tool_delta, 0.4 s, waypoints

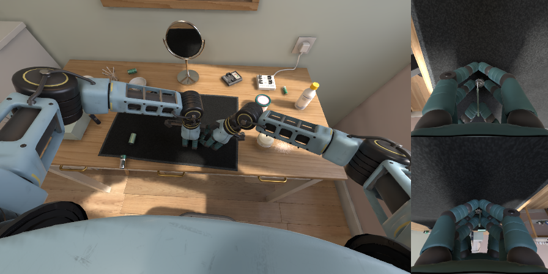R 4 581 314, -57 82 6, -10 0 -100, 0, tips 19 -7 131, 19 6 130, -19 8 131, -19 -8 131. L -59 597 322, -8 100 2, 9 -1 100, 0, tips 19 4 132, 19 -8 132, -19 -15 131, -19 17 131. Base. Head 6 60. Camera 618, 0 87 49, 100 0 0

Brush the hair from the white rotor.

R498500502500500500500t500502499i500497499m500495499r500505499 L500500500t500494497i500510496m500507498r500492498 B500500500
